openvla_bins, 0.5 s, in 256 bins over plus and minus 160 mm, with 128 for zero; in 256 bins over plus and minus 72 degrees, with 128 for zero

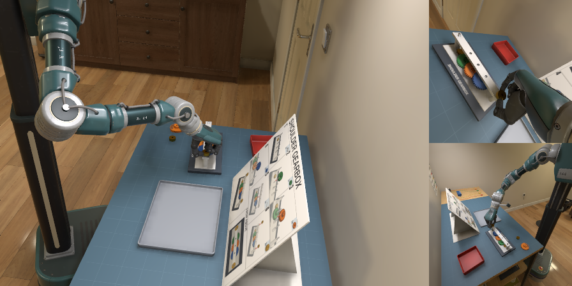R -27 41 1246, -7 82 57, 91 -19 38, 8, tips 16 31 106, 19 63 108, 6 44 63, -10 42 56, -22 42 51. Base. Camera 801, 7 -82 -57

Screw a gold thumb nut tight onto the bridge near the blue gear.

128 128 126 127 147 141 0 128 128 128 128 128 128 128 128 128 128 129 127 128 128 128 128 128 128
